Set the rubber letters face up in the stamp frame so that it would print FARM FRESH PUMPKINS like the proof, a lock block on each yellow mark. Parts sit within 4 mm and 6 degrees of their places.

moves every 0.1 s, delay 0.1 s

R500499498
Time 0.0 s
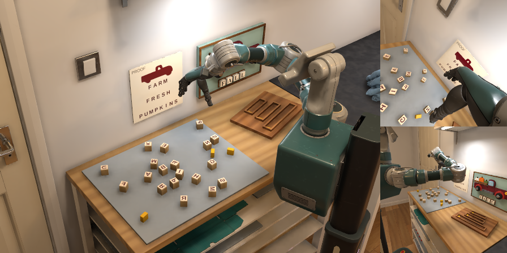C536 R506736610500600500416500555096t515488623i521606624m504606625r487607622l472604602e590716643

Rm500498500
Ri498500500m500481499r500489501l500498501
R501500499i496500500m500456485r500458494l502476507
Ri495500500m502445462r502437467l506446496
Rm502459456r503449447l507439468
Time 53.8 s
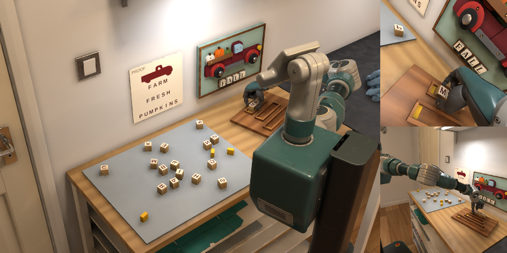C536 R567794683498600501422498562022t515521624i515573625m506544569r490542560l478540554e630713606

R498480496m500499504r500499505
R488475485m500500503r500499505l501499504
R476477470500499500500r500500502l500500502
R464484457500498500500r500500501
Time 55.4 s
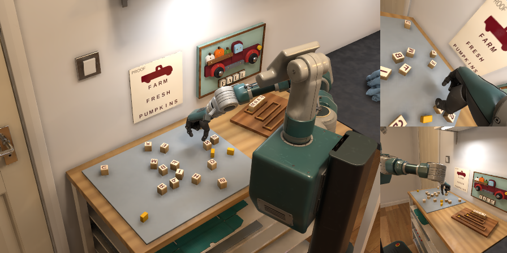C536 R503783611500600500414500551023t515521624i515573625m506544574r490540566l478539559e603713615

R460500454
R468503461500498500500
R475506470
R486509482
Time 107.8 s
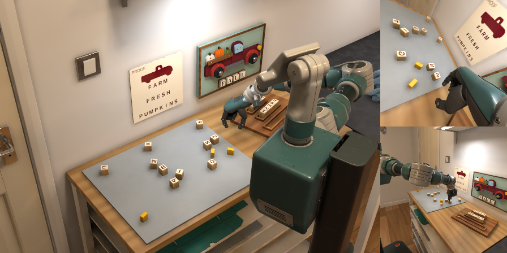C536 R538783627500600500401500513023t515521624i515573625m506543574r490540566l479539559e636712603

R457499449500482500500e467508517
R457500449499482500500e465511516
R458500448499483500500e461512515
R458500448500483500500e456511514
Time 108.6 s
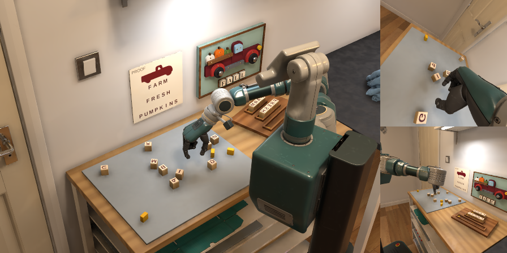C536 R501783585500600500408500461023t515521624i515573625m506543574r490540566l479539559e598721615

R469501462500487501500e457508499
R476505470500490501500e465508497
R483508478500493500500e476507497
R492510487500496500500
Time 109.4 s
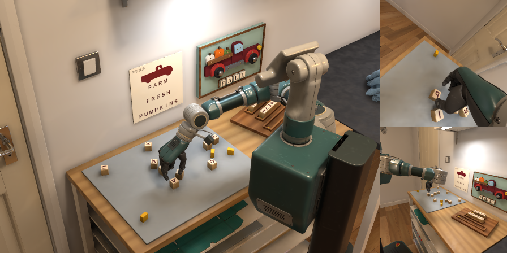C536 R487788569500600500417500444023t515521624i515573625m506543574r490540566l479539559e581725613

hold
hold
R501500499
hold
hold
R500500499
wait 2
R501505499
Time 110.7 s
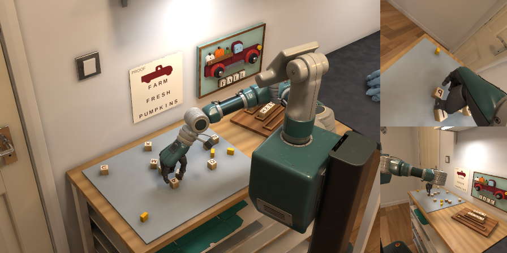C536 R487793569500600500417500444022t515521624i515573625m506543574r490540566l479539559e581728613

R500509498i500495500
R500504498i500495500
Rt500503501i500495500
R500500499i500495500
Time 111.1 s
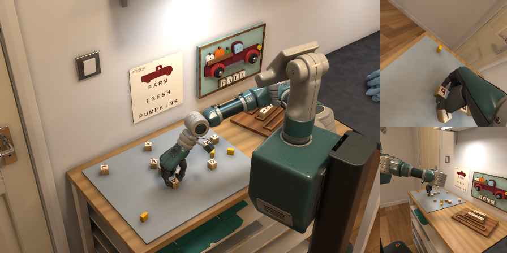C536 R487796569500600500417500444015t515525624i515567626m506543574r490540566l479539559e581729613

Rt500504500i500495500
Rt500506500
Rt501506499i501495499
R501499499t501511497i502490497m500500497r500500497l501501498
R501492499t502515496i503485495
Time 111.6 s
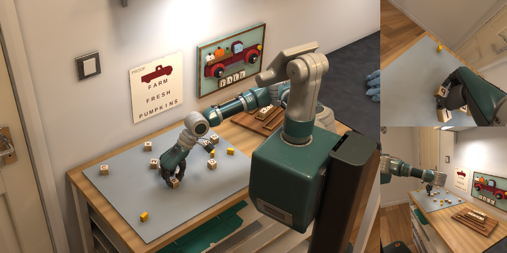C536 R487796569500600500417500444012t515528625i515564626m506544573r490540566l479539559e581729613

R500484499t501514496i502485495m500500497r500500497l501501497
R501476500t502516496i502484495m500500497r500500497
R504472503500501500500m500500497r500500497l500500498
R518474516500505500500i502485495m500500497r500500497l500500498e526482506
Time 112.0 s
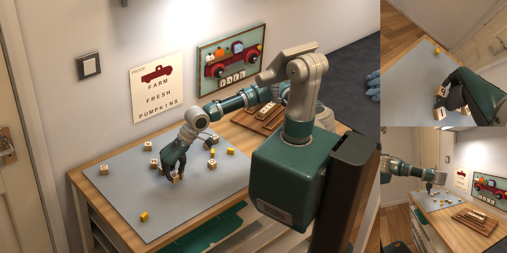C536 R488787570500600500417500445011t515528625i516563625m507544569r490540562l479540556e583726614

R532478530500510499500
R543486540500513499500m500500497r500500497l500501498
R546493543501514499500
R547498545501514499500
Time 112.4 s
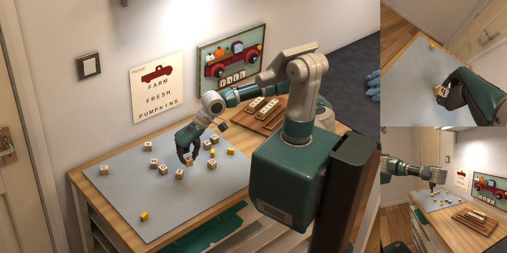C536 R504781586501600500408501460011t515528625i515563625m507544566r490540559l479541553e604719614

R546499545501514499500m500500497r499501498l500501498
R546500545501514498500
R547500545500514498500
R547499546500514499500t501516495m500501499r500502499
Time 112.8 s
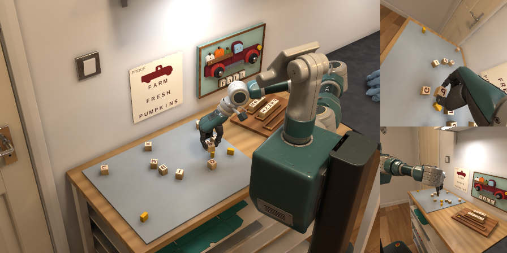C536 R525781606503600501402503480011t515528625i515563625m507544563r490541557l478542551e626715607

R547499546501514499500
R547499545501514499500
R547499545500514499500
R547500545500514498500
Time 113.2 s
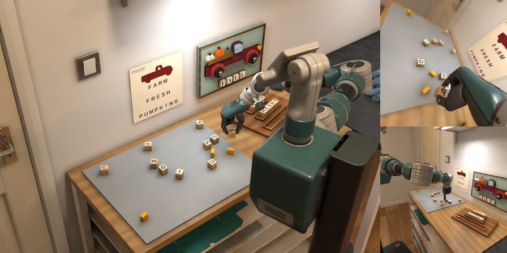C536 R545781625504600500400504501011t515528624i515563625m507545563r490543556l478542551e641709599

R547500545501514498500
R547499545501514498500
R546499545500514499500e512498491
R546499545500514499500e509500493
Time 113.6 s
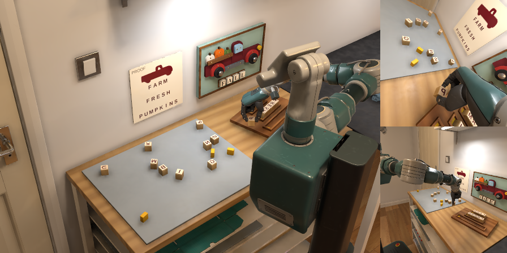C536 R565781645506600499403506522011t515528624i515563625m507545563r490543556l478542551e648706594

R547499545500514499500e505501496
R547499545501514498500
R546499545500514498500
R546499545500514499500
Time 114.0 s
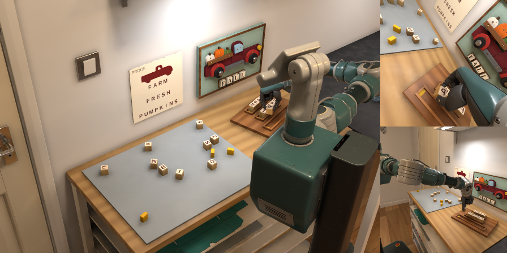C536 R586781665507600497409508542011t515528624i515563625m507545563r490543556l478542551e648707593

R545499544500514499500
R542501541501513499500
R536504535501511499500
R526512524501508499500
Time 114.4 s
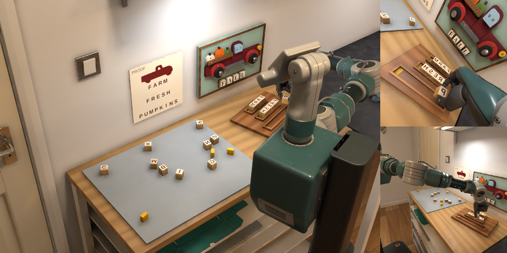C536 R604782683507600495419508558011t515528624i515563625m507545563r490543556l478542551e643709597

R515518514501505499500
R506518505
R502513500
R500506498500500499500
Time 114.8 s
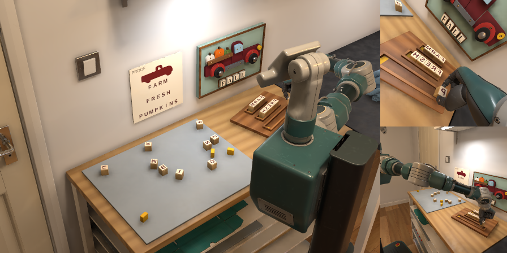C536 R608789687508600496422509561011t515528624i515563625m507545563r490543556l478542551e639711600

R500501498
R499499498
hold
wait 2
R499498497
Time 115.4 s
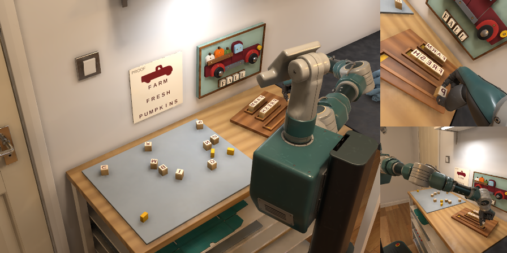C536 R608790687508600495422509561011t515528624i515563625m507545563r490543556l478542551e639711601

hold
hold
hold
R500499499500500501500
R500501500500501501500
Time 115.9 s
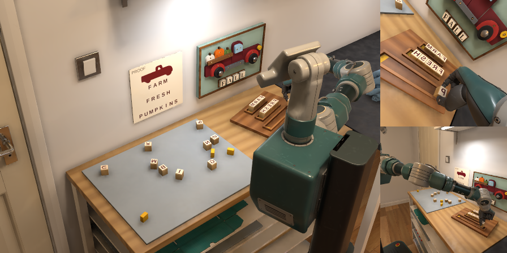C536 R608790687508600495422509561011t515528624i515563625m507545563r490543556l478542551e639711601

R501502501500501501500
R500502502501501501500
R500503501
R499504499501500502500
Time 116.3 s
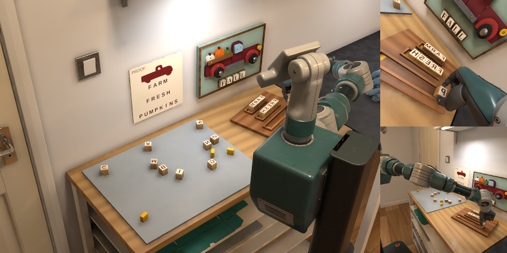C536 R608791689507600496422508562011t515528624i515563625m507545563r490543556l478542551e637712601

R501504498502500504500
R502503497504500505500
R502501497504500505500
R502501498503500503500t500509498i501492498
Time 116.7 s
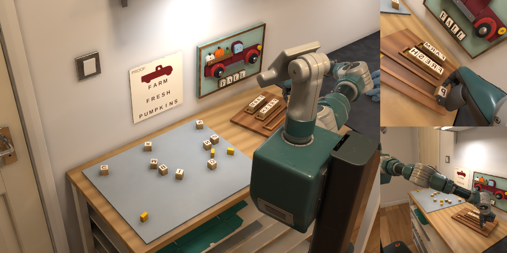C536 R609793689501600499422501563011t515528624i515563625m507545563r490543556l478542551e639712601

Rt500501500i500499500
Rt500499500i500501500
Rt500498500i500501500
Rt500498500i500502500
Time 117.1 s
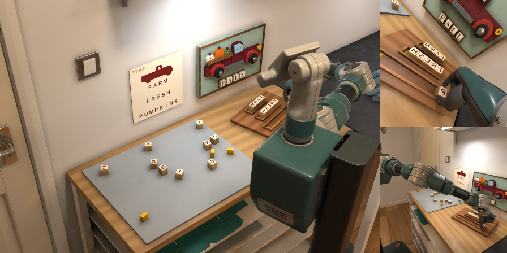C536 R609794689499600501422499563014t515526625i515565626m507545563r490543556l478542551e639712601

Rt500498500i500502500
R500499498t500494500i500507500m500500502r500498502l500499502
Rt500496500m500499506r500498506l500499503
Rm500500507r500500505l501497504
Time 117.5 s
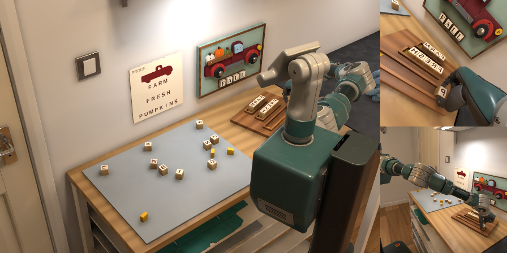C536 R609794689499600501422499563020t514522625i515570626m507545564r490541557l478541552e639712601

Rm500500506r500500503l501499505
R500498498t501500500m499500506r500500502
R500491498r500500502l500500503
R498483497m500500502r500500502
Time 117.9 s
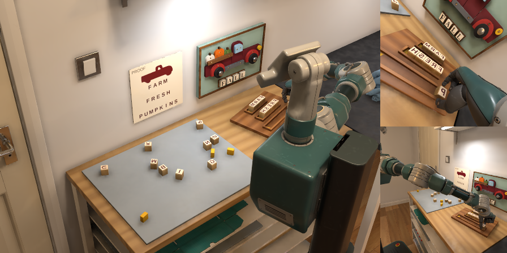C536 R609794689499600501422499563023t515521625i515573626m506544572r490541562l479539557e639712600

R489477492500498500500m500500501r500500502l500500502
R477475485500495500500r500500502
R461481476500492500500
R448490469500490500500r500499501
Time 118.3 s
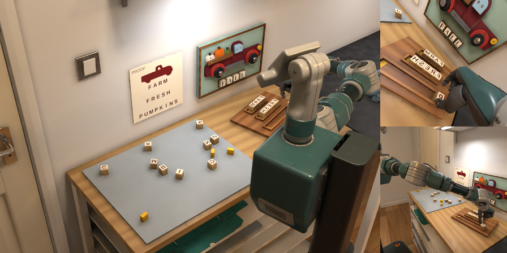C536 R603785685499600501419499559023t515521625i515573626m506544574r490541565l478539560e644708597

R441497466499489500500r500499501
R441499466499489500500
R441499465500489500500
R441499465500490500500
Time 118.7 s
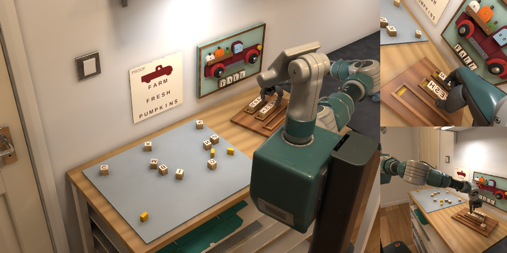C536 R578783671500600501411499545023t515521625i515573626m506544574r490540566l478539560e643708598

R441499465500490500500
R441499466500490500500
R441499465500490501500
R441499465500491501500e475508515
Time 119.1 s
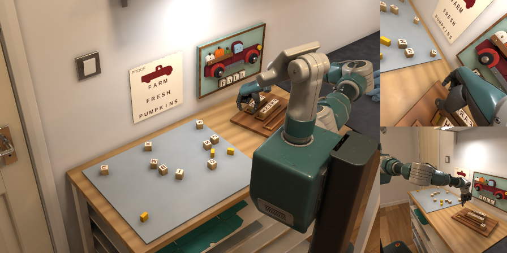C536 R552783657500600501405500531023t515521625i515573626m506544574r490540566l478539560e636712602

R442500465500491500500e471508516
R441499466500491500500e467507516
R441499466500492500500
R441499465500492500500
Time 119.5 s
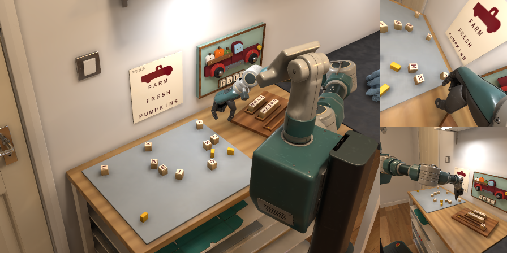C536 R527783644500600501402499518023t515521625i515573626m506544574r490540566l478539560e622715609

R442499465500493500500
R442499466500493500500
R442499466500493501500e452506508
R442499465500493501500e449506505
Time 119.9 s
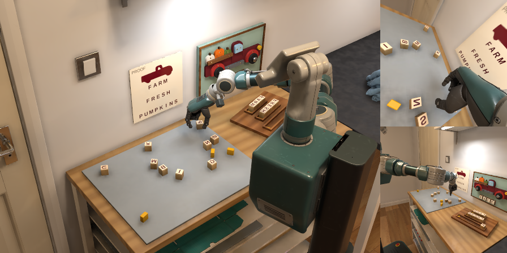C536 R502783630500600500400500507023t515521625i515573626m506544574r490540566l478539560e602719614

R442499465500494500500e445504502
R442500465500494500500
R441499466500494500500
R442499465500495500500
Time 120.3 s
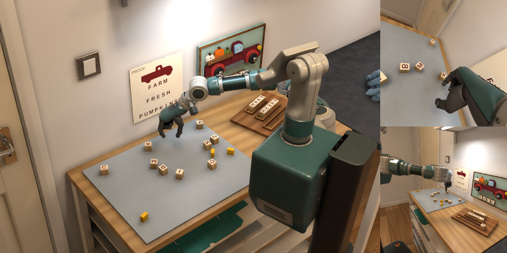C536 R476783616500600500400500498023t515521625i515573626m506544574r490540566l478539560e578721614

R442499465501495501500
R442499465501495501500e443503480
R442499466500496500500e442501474
R443499466500496500500
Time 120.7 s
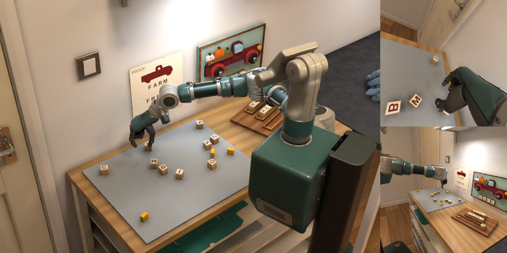C536 R451783602500600500400500490023t515521625i515573626m506544574r490540566l478539560e553722606

R448499468501496501500
R454501472501497501500
R463504478500498501500
R473508482
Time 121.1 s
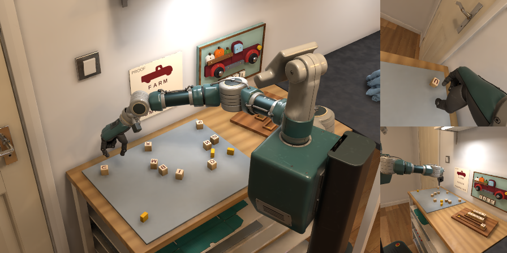C536 R429784590500600500401500485023t515521625i515573626m506544574r490540566l478539560e532725591

R485509489
R494508495501500500500
R499505499
R501502499
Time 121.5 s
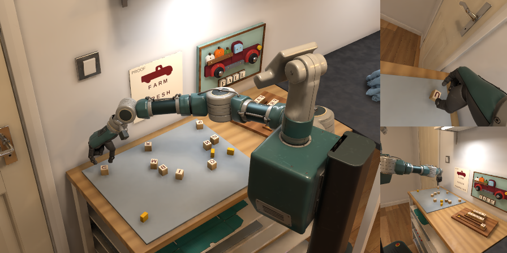C536 R423787586501600500401500485023t515521625i515573626m506544574r490540566l478539560e527727585

hold
hold
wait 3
R502500499
hold
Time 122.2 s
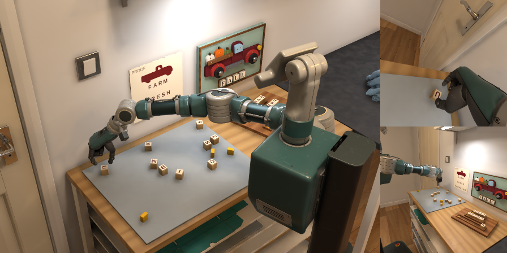C536 R423788586500600500401500485023t515521625i515573626m506544574r490540566l478539560e528727585

hold
hold
R501505499
R502511499
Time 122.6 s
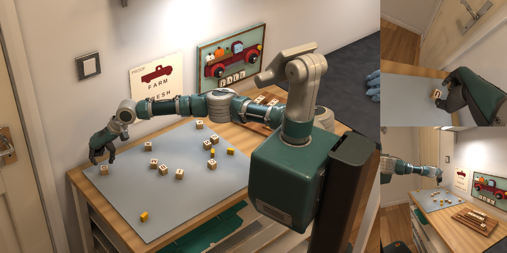C536 R423789587500600500401500485023t515521625i515573626m506544574r490540566l478539560e528727585

R502514499
R501514499t500503500i500496500
R501512499t500506500i500494500
R501509498i500494500
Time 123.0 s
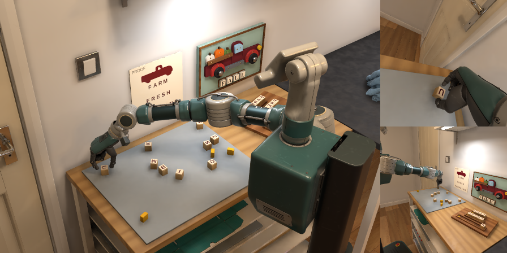C536 R423795587500600500401500485019t515523625i515570626m506544574r490540566l478539560e527731583

Rt500505500i500493500
R501501498t500505500i500493500
Rt500505500i501493500
Rt500504499i501495498
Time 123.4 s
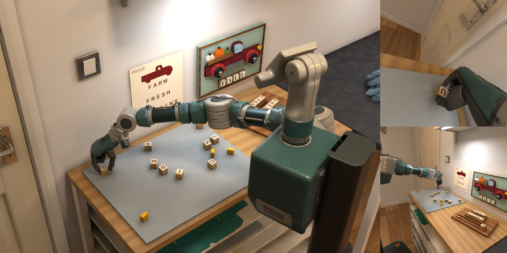C536 R423796587500600500401500485012t515527625i515565627m506544574r490540566l478539560e527732583

Rt500509497i501490496m500500498r500500498l501500498
Rt501515495i502485494m500500497r500500497
R501498499i502486496l501500497
R501490499m500500497r500500497
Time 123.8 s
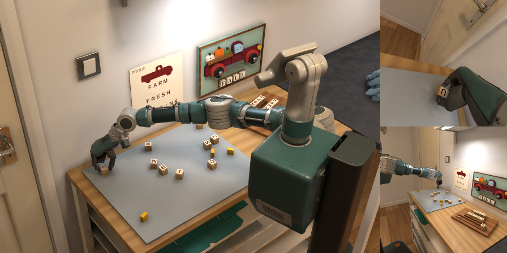C536 R423796587500600500401500485011t515528624i515563625m506544571r490540563l479539558e527732583

R502480499m500500497r500500497l500500497e501488506
R504473499500499501500m500500497r500500497e505483512
R510471500500497500500e510484516
R529475504500491500500i502485495m500500497r500501497l500501498
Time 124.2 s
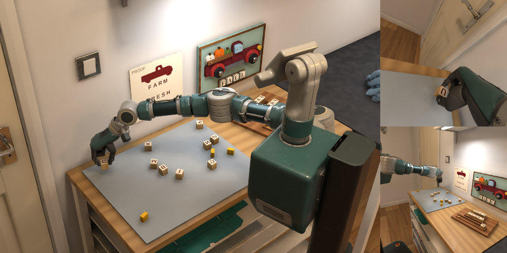C536 R425786587500600500402500483011t515528624i516564626m506544568r490540560l479539555e530725588

R549480508500484500500
R562488511500481500500
R566494510500479499500m500500497r499501498l500501498
R566499510500479499500
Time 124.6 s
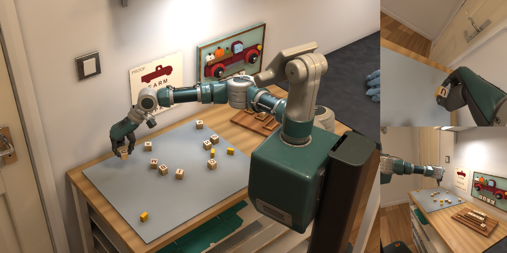C536 R449781591500600501409500458011t515528624i516564625m506544565r490541558l479541553e552725605

R565500509500479499500e550502522
R565502510500478499500i502486496m500501499r500501499l500501499
R564504510500479499500
R559510509500481499500
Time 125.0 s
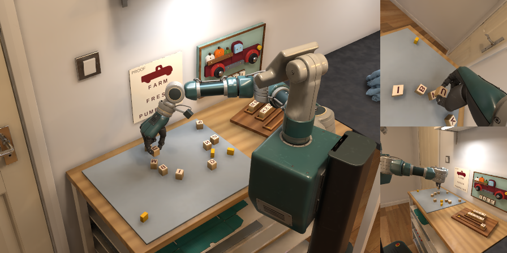C536 R476781596499600502426501433011t515528624i515564625m506545563r490542556l478542551e574726612

R549516508500484499500
R531523504499489499500
R514526501
R504523499
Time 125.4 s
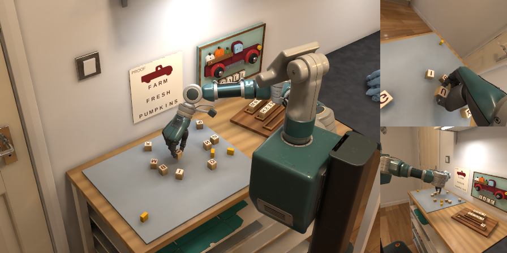C536 R491790598499600501437501422011t515528624i515564626m506545563r490542556l478542551e584730613

R501516499e499505498
R501508499e499501499
Re498499500
hold
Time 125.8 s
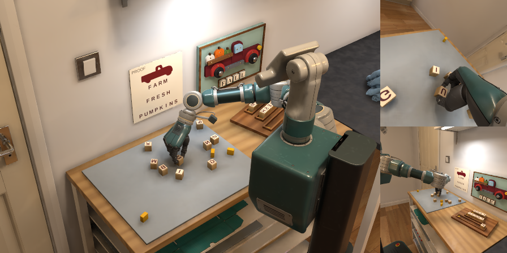C536 R491795598500600501438501422011t515528624i515564626m506545563r490542556l478542551e583731612

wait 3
R500500498
R500502498
R500504498
R500505499
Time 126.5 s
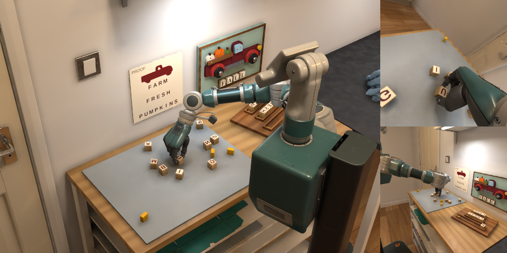C536 R491795598500600501437501422011t515528624i515564626m506545563r490542556l478542551e583731612

R500504499t501507498i501493498
Rt500501500i500500501
R501499499t500499500i500501500
Rt500499500i500502500
Rt500498500i500502499
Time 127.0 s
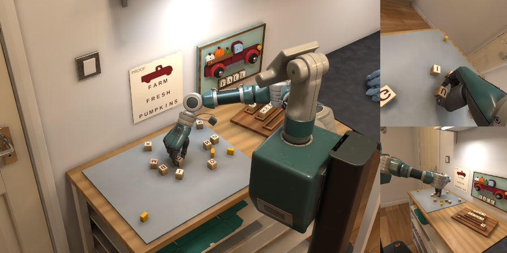C536 R491796598500600501437501422014t515527624i515566626m506545563r490542556l478542551e583732612

Rt500497500i500502500
Rt500494500i500507500m500499504r500500503l501498502
Rt500496500i500506500m500499506r500499504l500499503
Rt500497500m500500506r500498508l501498505
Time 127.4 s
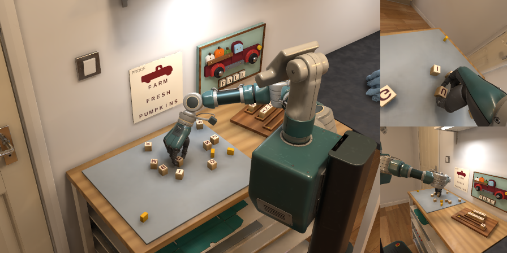C536 R491796598500600501437501422020t515522624i515571626m506544565r490542557l478541552e583732612

Rm500500506l500499503
R500495498m500500505
R500486498m500499504r500500502l500500502
R500480499501506500500r500500502
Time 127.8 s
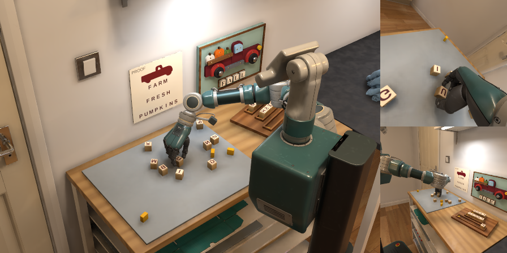C536 R491795598500600501437501422023t515521624i515573626m506544572r490540564l478540556e583731612

R500480499501519500500
R500485499500530500500m500500501l500500502
R500493499500537500500
R500498499500537501500
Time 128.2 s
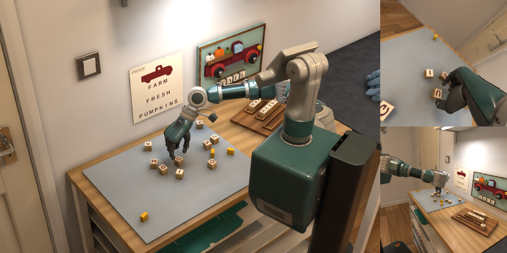C536 R491788598501600501416501445023t515521624i515573626m506543574r490540566l478540558e591727614

R499499499500532501500l501499501e511491502
R499499499500526500500
R499499499500524500500
R501501498500526500500e503508498
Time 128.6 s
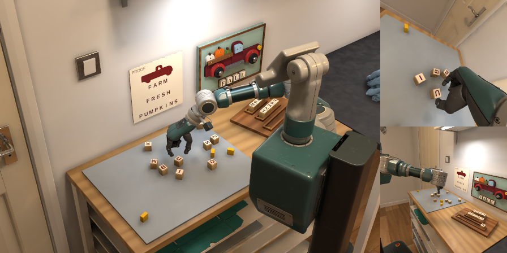C536 R490788598501600501401501486023t515521624i515573626m506543574r490540566l479539560e594724614

R501501498500534500500e501517496
R500500499501542500500
R499499500501546501500
R499498499501547501500
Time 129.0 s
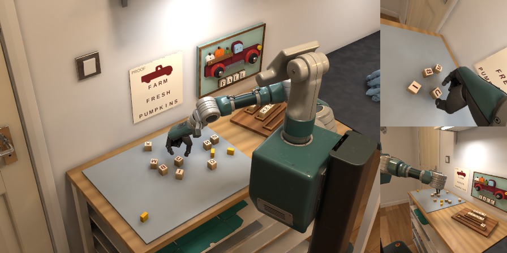C536 R491788598501600500407501538023t515521624i515573626m506543574r490540566l479539560e592731613

R499499499501547500500
R500500499500547500500e463514492
R500500499500547500500e460509491
R500499499501546499500
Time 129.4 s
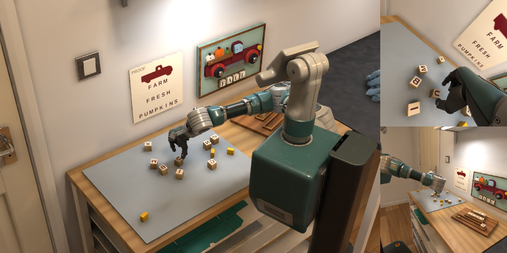C536 R490788599500600499453501588023t515521624i515573626m506543574r490540566l479539560e577738610

R500499498501546499500
R501500497500545499500e462506486
R500500498500543499500e463487492
R500499499501538499500e466469498
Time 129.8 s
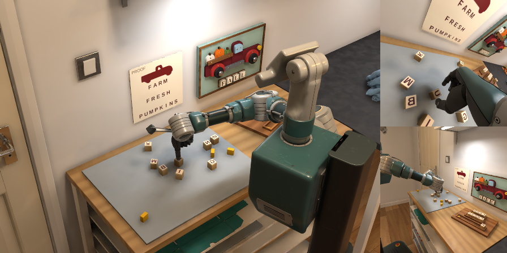C536 R490788599500600499517501599023t515521624i515573626m506543574r490540566l479539560e561739605

R500498499501532500500e472467499
R500498499500525500500e480476498
R500499499500517500500e487486497
R500499499500510500500
